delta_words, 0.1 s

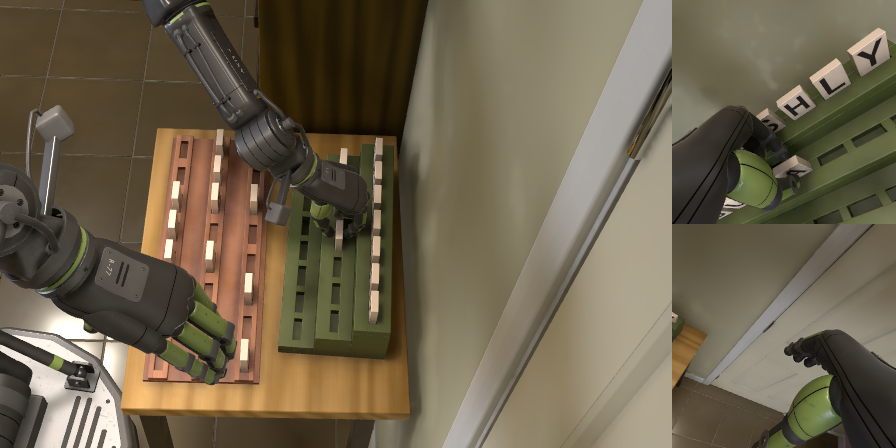R -115 746 369, 0 100 0, 99 0 -13, 96, tips 15 -12 123, 21 106 124, 4 106 125, -13 107 122, -28 104 102. L 73 1150 745, 3 100 0, -100 3 0, 5, tips 15 -32 124, 16 -59 125, 6 -45 63, -10 -42 56, -22 -42 51. Base. Camera 1235, 5 83 55, 100 -6 0

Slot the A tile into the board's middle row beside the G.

R right 0 L right 0 open 1t500501500i500497500m500500501r500500500l500500501 B500500500
